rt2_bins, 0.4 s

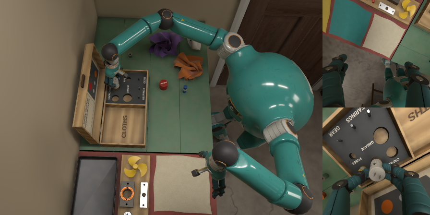R 643 -312 851, 0 -1 -100, 77 64 0, 26, tips 0 -22 145, 12 21 146, -12 22 146. L 445 297 1095, 0 0 -100, 0 -100 0, 126, tips 0 75 145, 12 -74 147, -12 -74 147. Base. Camera 722 465 2126, -17 -40 -90, -95 32 4

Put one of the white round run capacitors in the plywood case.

0 128 129 120 128 128 128 232 128 128 128 128 128 128 128 128 128 128 128 128 128 128 128 0 128 128 128 128 128 128 128 128 128 128 128 128
